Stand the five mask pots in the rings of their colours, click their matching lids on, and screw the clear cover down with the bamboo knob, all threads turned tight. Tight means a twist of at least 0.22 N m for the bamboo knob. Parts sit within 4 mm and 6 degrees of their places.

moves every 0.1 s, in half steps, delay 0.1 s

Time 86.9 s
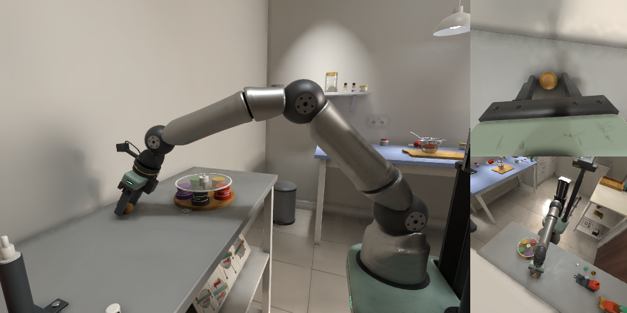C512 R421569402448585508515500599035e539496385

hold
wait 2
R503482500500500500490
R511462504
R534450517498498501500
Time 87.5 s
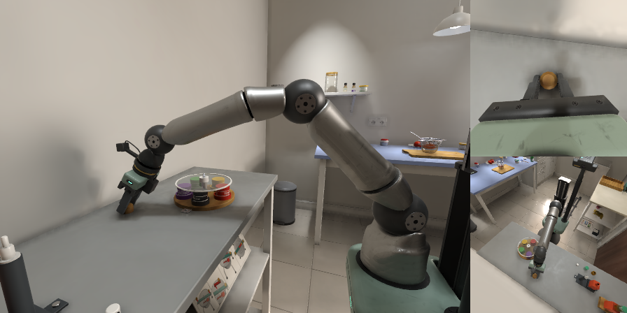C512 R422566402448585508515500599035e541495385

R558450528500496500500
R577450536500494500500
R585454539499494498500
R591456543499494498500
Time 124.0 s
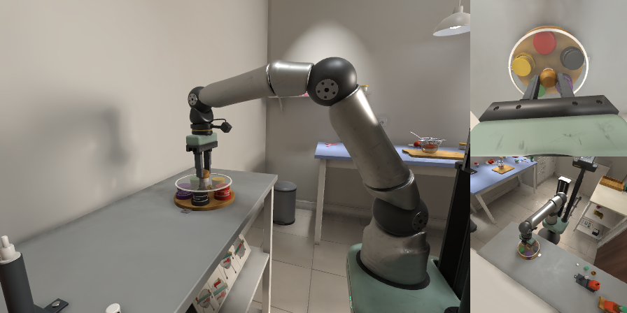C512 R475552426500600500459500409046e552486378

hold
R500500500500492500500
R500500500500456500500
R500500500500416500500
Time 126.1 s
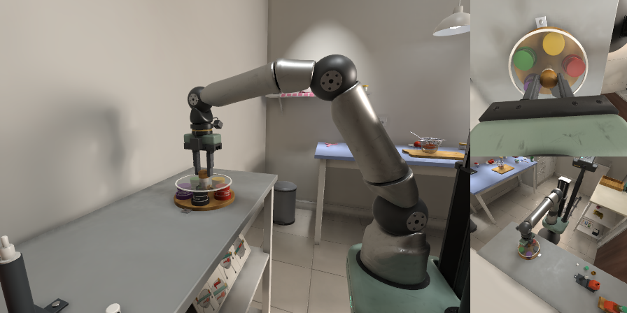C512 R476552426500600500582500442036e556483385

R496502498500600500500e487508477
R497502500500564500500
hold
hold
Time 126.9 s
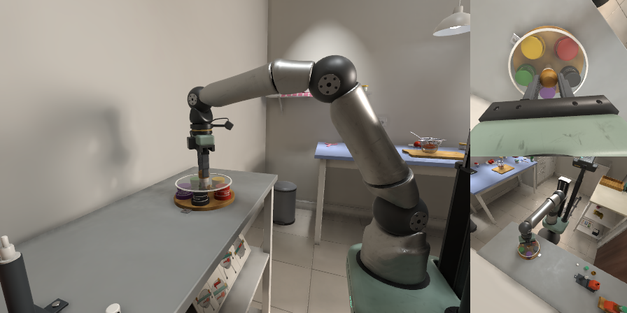C512 R475552426500600500537499407058e554484383

hold
R500492500
R500476500
R500460500502496506500
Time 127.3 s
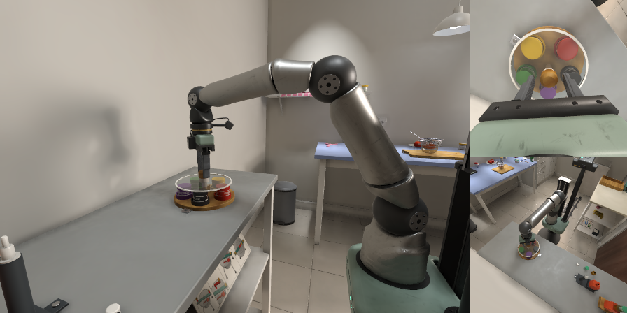C512 R475550426500600500537499407058e554484383

R503452500507492515500
R509454498509490521500
R510462497510488525500
R510468497511488527500
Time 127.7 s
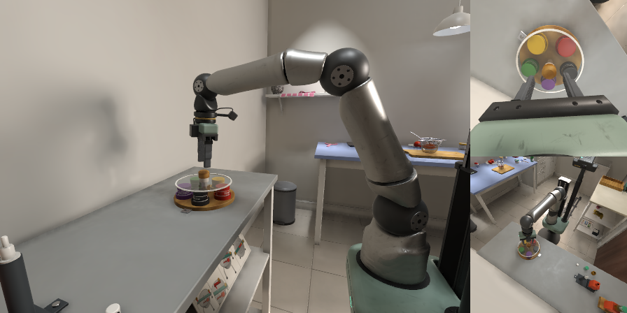C512 R476541425488599504542509410058e566478382

R513470497511488527500
R516470495511488527500
R521468494511488527500
R522468492509490521500
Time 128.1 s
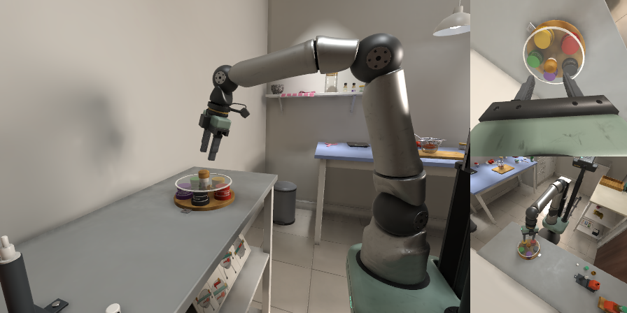C512 R480534424467594511546526415058e585472385

R525472493504494512500
R519480495502496506500
R510492497
hold
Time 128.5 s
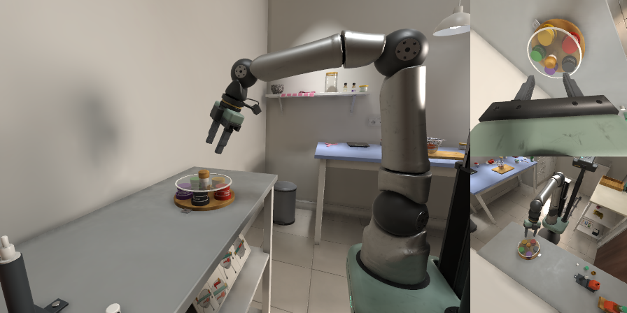C512 R484529423458590513548533419058e595470388

hold
hold
hold
hold
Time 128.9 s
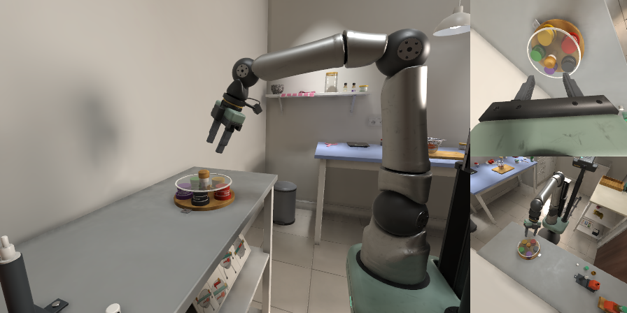C512 R484529423458590513548533419058e595470388

hold
hold
hold
hold
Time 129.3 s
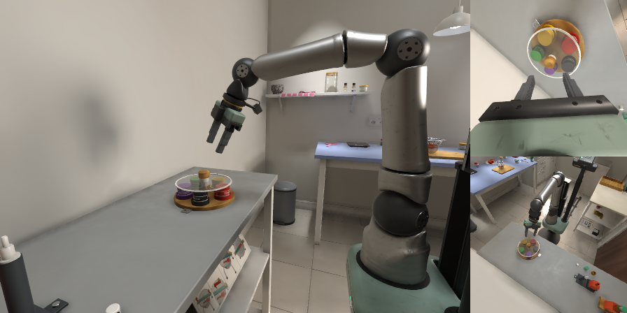C512 R484529423459590513548533419058e594470388

done
